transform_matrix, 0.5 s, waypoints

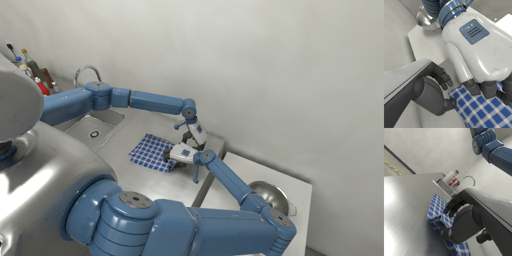R 589 -52 128, 12 44 -89, -5 90 43, 43, tips 21 34 177, 33 98 178, 9 98 178, -14 57 94, -30 56 85. L 721 -90 151, 0 39 -92, -1 92 39, 37, tips 22 -37 177, 34 -96 178, 9 -96 178, -14 -57 94, -30 -56 84. Camera -10 -437 1149, 63 29 -72, 45 -89 3
right matrix: -0.991 -0.054 0.121 0.589 0.004 0.900 0.436 -0.052 -0.133 0.433 -0.892 0.128; gripper: 0.043; thumb: 0.021 0.034 0.177; index: 0.033 0.098 0.178; middle: 0.009 0.098 0.178; ring: -0.014 0.057 0.094; little: -0.030 0.056 0.085
left matrix: -1.000 -0.011 -0.004 0.721 -0.012 0.921 0.390 -0.090 -0.001 0.390 -0.921 0.151; gripper: 0.037; thumb: 0.022 -0.037 0.177; index: 0.034 -0.096 0.178; middle: 0.009 -0.096 0.178; ring: -0.014 -0.057 0.094; little: -0.030 -0.056 0.084

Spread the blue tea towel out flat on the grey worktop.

right matrix: -0.991 -0.055 0.119 0.588 0.003 0.900 0.436 -0.065 -0.131 0.433 -0.892 0.152; gripper: 0.039; thumb: 0.021 0.038 0.177; index: 0.033 0.095 0.178; middle: 0.009 0.095 0.178; ring: -0.014 0.057 0.093; little: -0.030 0.056 0.084
left matrix: -0.994 -0.110 -0.007 0.697 -0.110 0.989 0.097 -0.004 -0.004 0.097 -0.995 0.177; gripper: 0.045; thumb: 0.022 -0.034 0.176; index: 0.034 -0.099 0.178; middle: 0.008 -0.100 0.178; ring: -0.014 -0.058 0.093; little: -0.030 -0.056 0.085
